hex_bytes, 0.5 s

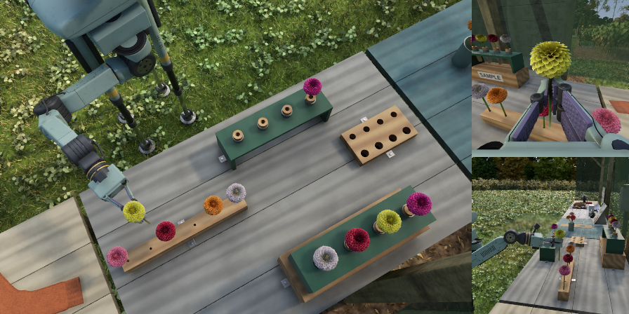R -304 965 218, 70 14 -70, -71 0 -70, 4. Base. Camera 1212, -5 93 36, 100 5 0

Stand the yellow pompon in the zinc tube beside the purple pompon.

84E25A75876680380FF48800800800
